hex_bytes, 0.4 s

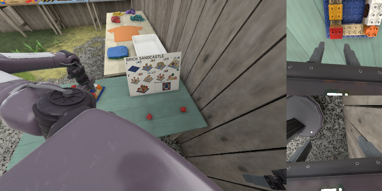R 373 374 -36, 0 100 0, 100 0 10, 110. L -371 567 412, 0 100 0, 31 0 95, 45. Base. Head 39 55. Camera 660, 0 82 57, 100 0 0

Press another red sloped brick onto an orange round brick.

80080680280080080000024D7FC8447F97FDED1969800800800800800
